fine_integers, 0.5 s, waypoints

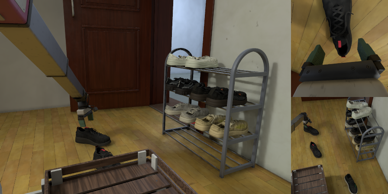R 346 1055 147, 16 -2 -99, -64 -76 -9, 94. Camera 129 -319 640, 42 88 -23, 90 -43 1
34572,105520,14741,-29044,10743,-2518,9400

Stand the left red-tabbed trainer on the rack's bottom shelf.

34459,105621,12955,-29034,10854,-2505,9400
